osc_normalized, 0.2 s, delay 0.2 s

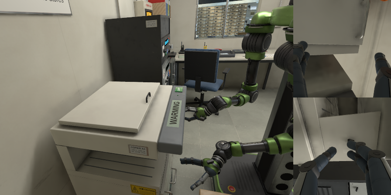R 496 8 746, 99 9 -9, 9 1 100, 21, tips 0 -20 150, 12 18 150, -12 17 151. L 452 369 637, 92 35 -19, -35 94 -1, 126, tips 0 76 146, 12 -74 147, -12 -73 147. Camera 472 923 1323, 25 -86 -44, -97 -25 -7

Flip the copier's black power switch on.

[-0.141, -0.020, 0.011, 0.000, 0.000, 0.000, -1.00, 0.000, -0.008, -0.004, 0.000, 0.047, -0.018, 0.000, 0.040, -0.017, 0.000, 0.000, 0.000, 0.000, 0.000, 0.000, -1.00, 0.000, 0.000, 0.000, 0.000, 0.000, 0.000, 0.000, 0.000, 0.000]
